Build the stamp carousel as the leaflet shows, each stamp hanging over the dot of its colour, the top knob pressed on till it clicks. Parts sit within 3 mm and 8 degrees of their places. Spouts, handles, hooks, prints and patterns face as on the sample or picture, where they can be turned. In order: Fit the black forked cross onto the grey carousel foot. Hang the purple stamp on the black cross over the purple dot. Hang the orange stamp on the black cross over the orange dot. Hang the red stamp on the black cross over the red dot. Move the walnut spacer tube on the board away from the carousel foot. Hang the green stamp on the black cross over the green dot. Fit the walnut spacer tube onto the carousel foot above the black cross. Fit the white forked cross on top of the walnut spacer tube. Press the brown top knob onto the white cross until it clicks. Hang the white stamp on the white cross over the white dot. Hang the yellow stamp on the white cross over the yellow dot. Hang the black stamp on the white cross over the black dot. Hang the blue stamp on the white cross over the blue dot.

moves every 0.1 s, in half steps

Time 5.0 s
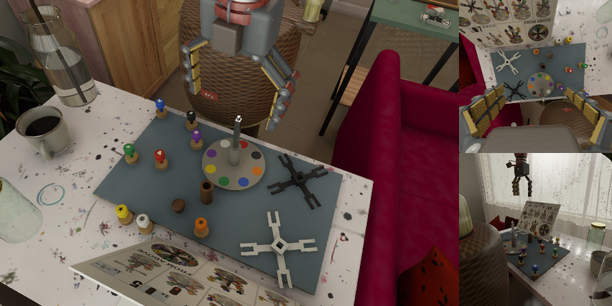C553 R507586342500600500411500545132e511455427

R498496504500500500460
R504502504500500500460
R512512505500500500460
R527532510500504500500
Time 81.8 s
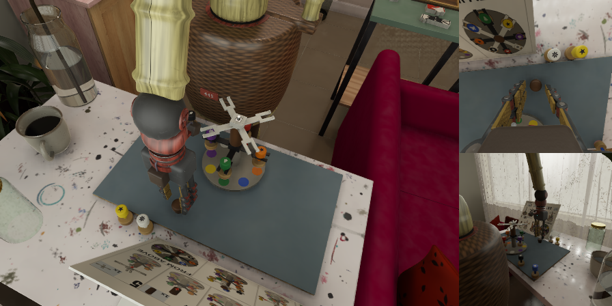C553 R478653334500600500411500545045e492492385

hold
R500496502
R500498502
R500512502
R500526502
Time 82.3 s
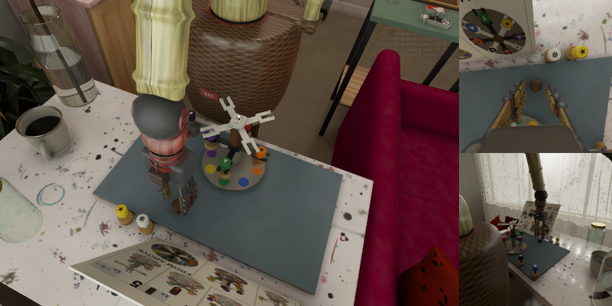C553 R478654334500600499411500545045e492493384

R500532502
R498524502
R498512504
hold
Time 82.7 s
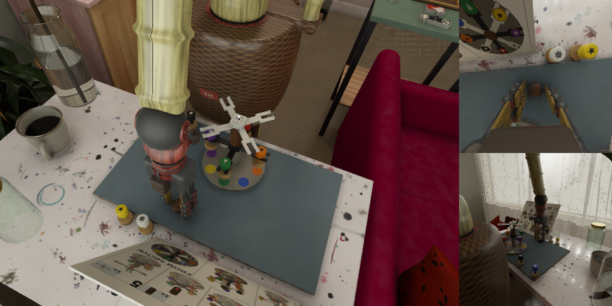C553 R478660334500600500411500545045e491497382

R500496502
R500496502500500500476
hold
hold
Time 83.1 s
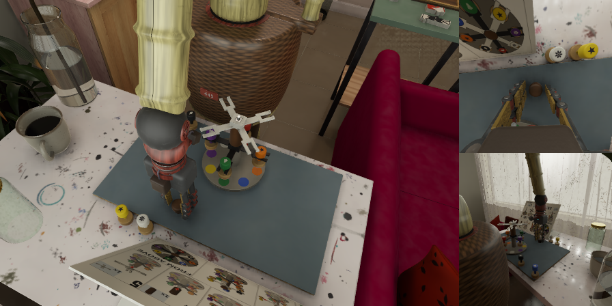C553 R478660334500600500411500545044e491497382

hold
hold
hold
hold
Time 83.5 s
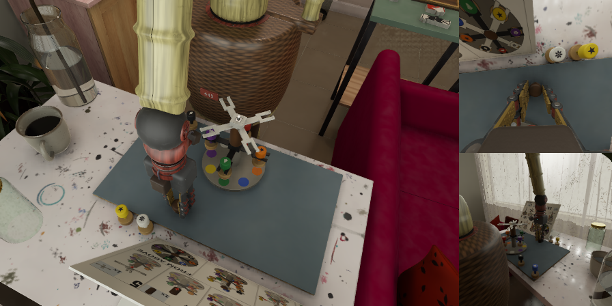C553 R478660334500600500411500545031e491497382

hold
hold
hold
R500484502
R502466502
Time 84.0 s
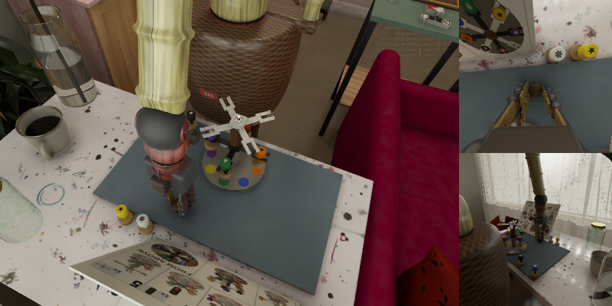C553 R478659334500600500411500545030e491497382

R514438505
R529414512
R543392517
R554384525
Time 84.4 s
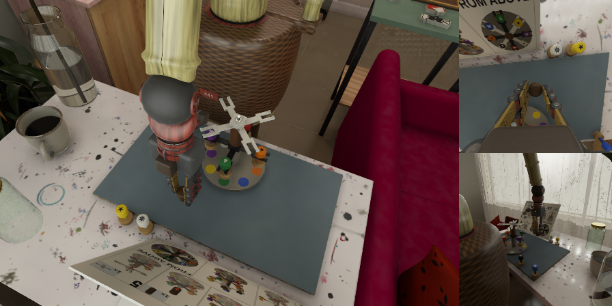C553 R484643336499600499411500545030e496485391

R560384532
R565388542
R568396556
R569410572
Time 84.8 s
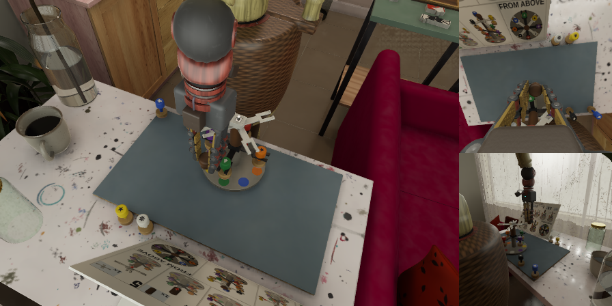C553 R497620345499600499411500545030e506468410

R566430586
R560448592
R547468585
R536484570
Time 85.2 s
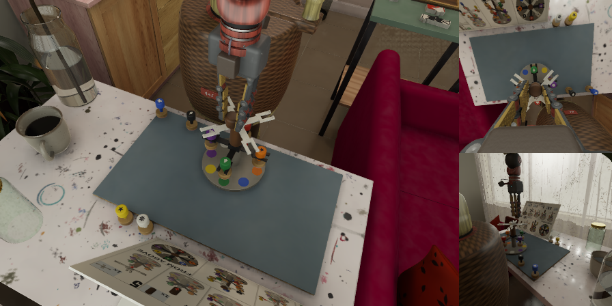C553 R509609362499600498411500545030e511459430

R523498547
R512506527
R505506514
hold
